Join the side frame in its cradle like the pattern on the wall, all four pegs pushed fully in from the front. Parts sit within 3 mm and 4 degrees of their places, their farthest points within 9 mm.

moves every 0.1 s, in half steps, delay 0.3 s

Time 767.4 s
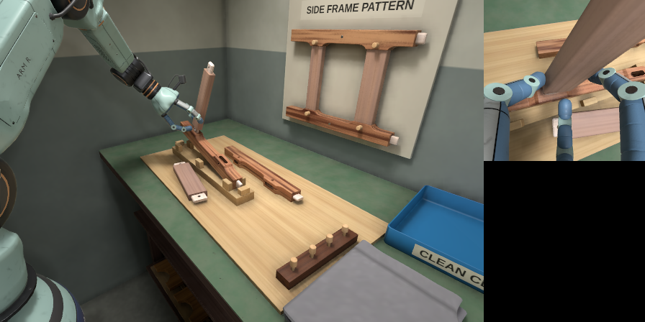C526 R459573474569571513497521402046t500467649i536518650m484510645e420481391

R555564439507538545500
R532542461504524527500t500501500
R512514486
R499500499500502503500
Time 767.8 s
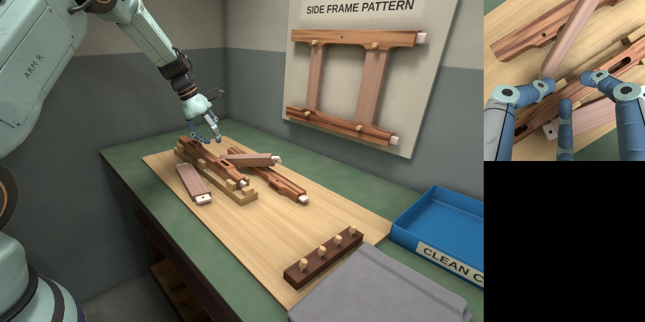C526 R479583458536593500456517412030t500480646i528513648m486510644e435480387

hold
R500500500
R500500500t500495500i493499498m493502502
R501498499500502500500t500483500i503505498m483508502
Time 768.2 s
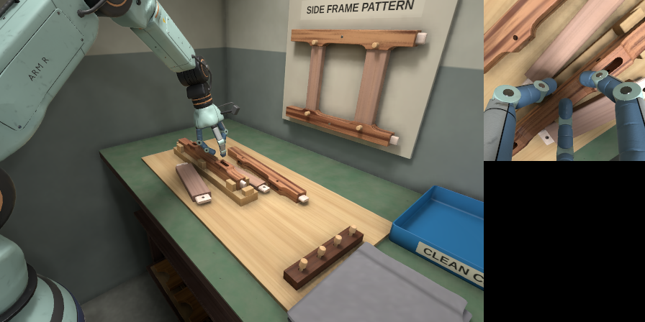C526 R482588453524597498445512417029t500481646i528513648m486510644e440481385

R502498496500504503500t500472500i515511499m474514502
R502498493501506504500
R502496490501508507500
R503494486501510510500
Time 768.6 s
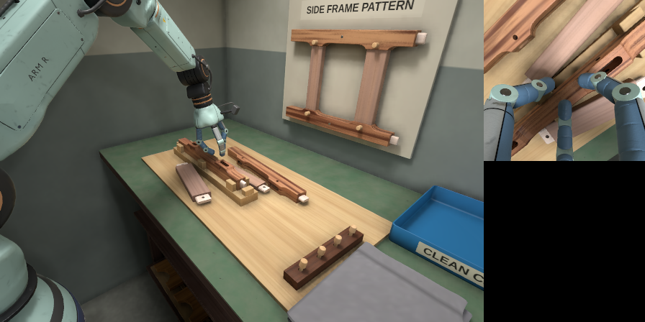C526 R482588453524597498444512418035t500475647i525513647m480512646e440481385

R503494483501512510500
R505496482503514511500
R505498482503516511500m499500500
R505498482503516511500
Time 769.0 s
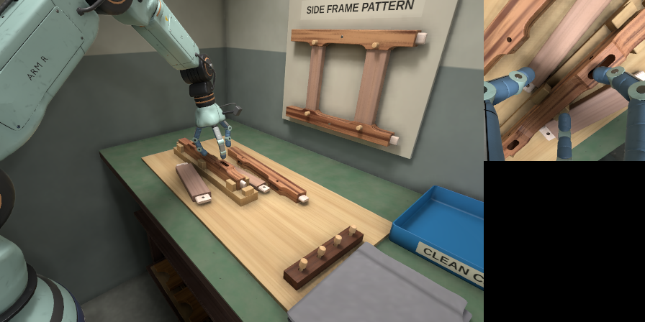C526 R482587451519598498439510421079t500452647i541523647m460524647e441480384

R505500485501514510500
R505502485501512510500
R505504485501512510500
R505504485503512509500
